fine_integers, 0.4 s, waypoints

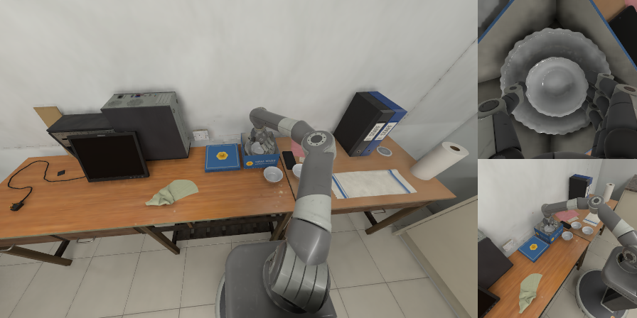R 793 -63 846, 13 -14 -98, -71 -70 0, 111, tips 0 -70 176, 30 59 178, 0 64 178, -30 56 178. Base. Head -5 48. Camera 19 149 1602, 67 -6 -74, -9 -100 0
79301,-6317,84571,28170,-11789,2687,11093,0,-7030,17591,3034,5927,17819,0,6392,17796,-3035,5550,17820,0,0,0,-885,8378

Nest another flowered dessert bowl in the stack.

79237,-6292,84151,28176,-11795,2716,9584,0,-6580,17641,3034,5728,17820,0,5942,17796,-3034,5393,17819,17,0,0,-880,8377
